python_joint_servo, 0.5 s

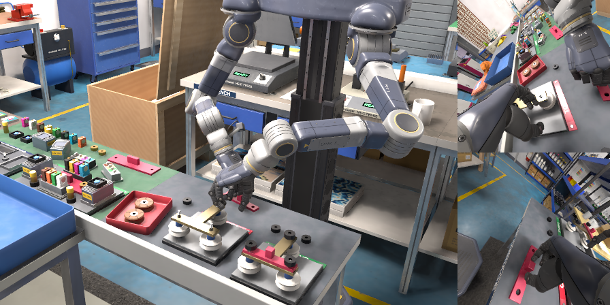R joints 62 25 -97 102 49 -69 -42, 355 -24 26, 0 0 -100, 19 98 0, 14, tips 15 26 124, 15 68 125, 6 43 75, -10 40 66, -21 39 59. L joints 33 62 -83 76 84 -60 -41, 522 49 104, 0 0 -100, -25 97 0, 35, tips 15 -22 125, 24 -71 125, 6 -72 125, -10 -41 65, -22 -39 59. Torso joints 646. Base. Camera 1419 593 746, -77 -48 -43, -54 84 3
right.servo_j([1.086, 0.433, -1.699, 1.778, 0.854, -1.207, -0.740])
right.gripper.move(0.014)
right.move_thumb(0.015, 0.026, 0.124)
right.move_index(0.015, 0.068, 0.125)
right.move_middle(0.006, 0.043, 0.075)
right.move_ring(-0.010, 0.040, 0.066)
right.move_little(-0.021, 0.039, 0.059)
left.servo_j([0.584, 1.084, -1.443, 1.330, 1.470, -1.049, -0.715])
left.gripper.move(0.035)
left.move_thumb(0.015, -0.022, 0.125)
left.move_index(0.024, -0.071, 0.125)
left.move_middle(0.006, -0.072, 0.125)
left.move_ring(-0.010, -0.041, 0.065)
left.move_little(-0.022, -0.039, 0.059)
torso.move(0.646)
base.move(0.000, 0.000, 0.000)

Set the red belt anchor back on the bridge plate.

right.servo_j([1.089, 0.432, -1.701, 1.772, 0.855, -1.203, -0.746])
right.move_thumb(0.014, 0.026, 0.124)
left.servo_j([1.070, 0.902, -1.737, 1.739, 1.039, -0.914, -0.257])
left.move_middle(0.006, -0.071, 0.125)
left.move_ring(-0.010, -0.041, 0.066)
left.move_little(-0.021, -0.039, 0.058)
torso.move(0.648)
